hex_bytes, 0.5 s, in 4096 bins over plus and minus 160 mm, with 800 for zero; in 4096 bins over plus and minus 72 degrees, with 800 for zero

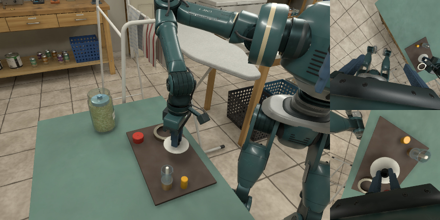R 43 494 521, -1 100 0, -44 0 -90, 20. L 345 197 333, 0 100 0, -92 0 40, 110. Base. Camera 598, 1 58 81, 100 -1 0

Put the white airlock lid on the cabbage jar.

24775E51A7F37F87FAFF4800800800800800800000800800800
